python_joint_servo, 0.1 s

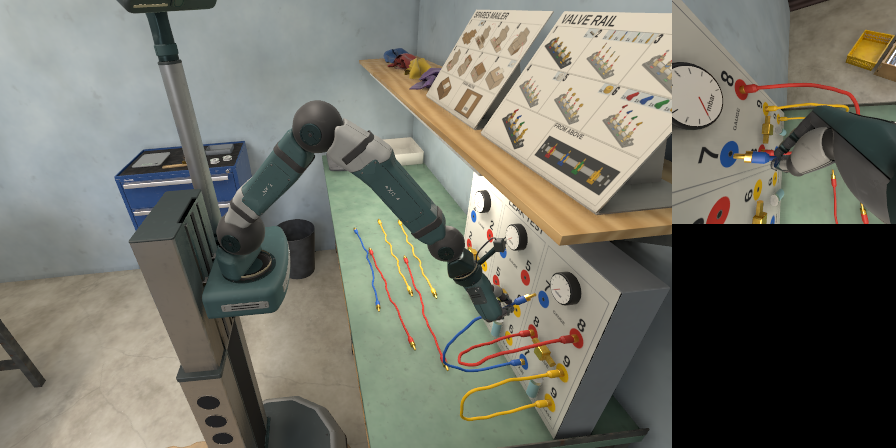R joints 18 34 105 5 109, 672 -175 289, 77 34 -53, -11 -76 -64, 0, tips 12 36 125, 16 52 126, 7 45 62. Torso joints 780. Base. Camera 264 -769 909, 3 86 -52, 100 -7 -6
arm.servo_j([0.321, 0.588, 1.838, 0.092, 1.903])
arm.gripper.move(0.000)
arm.move_thumb(0.012, 0.036, 0.125)
arm.move_index(0.016, 0.052, 0.126)
arm.move_middle(0.007, 0.045, 0.062)
torso.move(0.780)
base.move(0.000, 0.000, 0.000)

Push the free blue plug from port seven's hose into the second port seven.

arm.servo_j([0.319, 0.636, 1.720, 0.270, 1.883])
arm.move_thumb(0.018, 0.059, 0.117)
arm.move_index(0.021, 0.031, 0.117)
arm.move_middle(0.007, 0.046, 0.062)
